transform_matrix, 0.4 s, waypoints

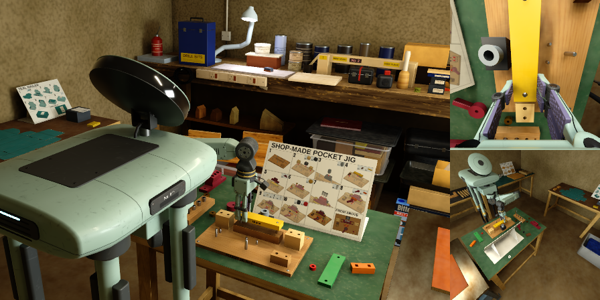R 580 -83 930, 0 0 -100, -100 -2 0, 41. Base. Camera -629 -658 1691, 82 45 -36, 49 -87 2
matrix: 0.019 -1.000 0.003 0.580 -1.000 -0.019 -0.003 -0.083 0.003 -0.003 -1.000 0.930; gripper: 0.041
base: 0.000 0.000 0.000

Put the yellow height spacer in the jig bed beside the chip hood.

matrix: 0.019 -1.000 0.004 0.580 -1.000 -0.019 -0.004 -0.083 0.004 -0.004 -1.000 0.906; gripper: 0.032
